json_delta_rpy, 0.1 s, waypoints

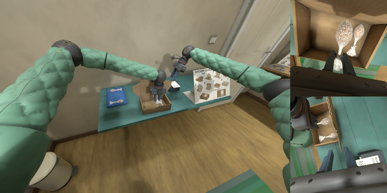R 884 -163 232, -13 39 -91, 95 30 -1, 31. L 740 -42 101, -1 1 -100, 28 -96 -1, 21. Base. Head 4 39. Camera 149 11 616, 77 6 -63, 8 -100 0

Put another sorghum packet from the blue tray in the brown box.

{"right": {"position": {"x": 0.3, "y": 1.0, "z": -0.5}, "rotation": {"roll": -0.1, "pitch": 0.0, "yaw": -0.3}}, "left": {"position": {"x": 12.0, "y": -10.4, "z": -69.8}, "rotation": {"roll": -0.4, "pitch": -0.6, "yaw": -0.5}, "grip": 0.08}, "base": {"forward": 0.0, "left": -0.1, "turn_left": 0.0}, "head": {"pan": -0.2, "tilt": 0.0}}
